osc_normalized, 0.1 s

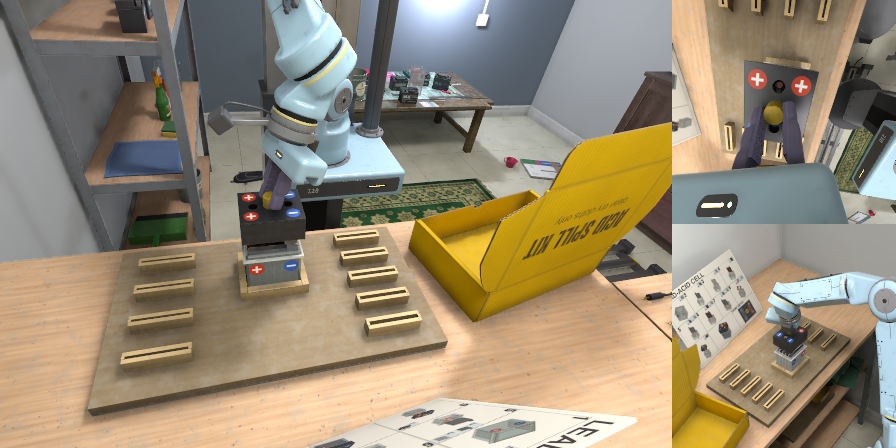R 541 -200 190, 12 -34 -93, -94 -33 0, 20. Camera 1003 -245 513, -74 24 -63, 25 97 8

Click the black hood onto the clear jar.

[0.000, 0.000, -0.014, 0.000, 0.000, 0.000, 1.00]
